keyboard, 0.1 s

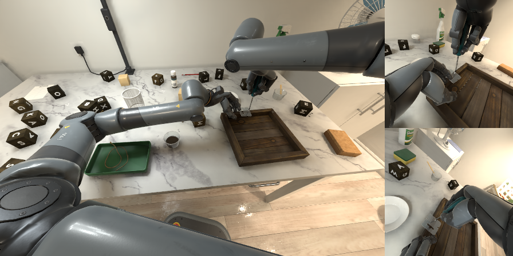R 253 301 451, 1 100 0, 99 -1 15, 1, tips 24 36 123, 25 62 126, 6 45 119, -14 43 56. L 184 373 408, 67 69 -29, -43 3 -90, 34, tips 17 -22 124, 26 -72 125, 6 -72 124, -15 -73 121. Base. Head 13 50. Camera 439, 0 76 65, 100 0 0

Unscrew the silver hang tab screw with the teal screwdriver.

R> s1 q7 x1 index 0 -1 -1
